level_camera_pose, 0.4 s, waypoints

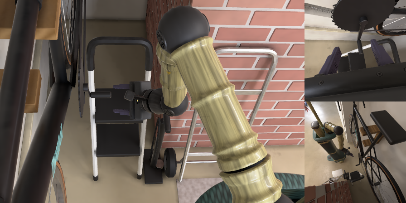R -14 952 634, -69 60 40, -7 -61 79, 64. Camera 2014, 8 83 55, 100 -10 0
R497738408431560540493439579064

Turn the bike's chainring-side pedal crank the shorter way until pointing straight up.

R489767430437564543493440580064
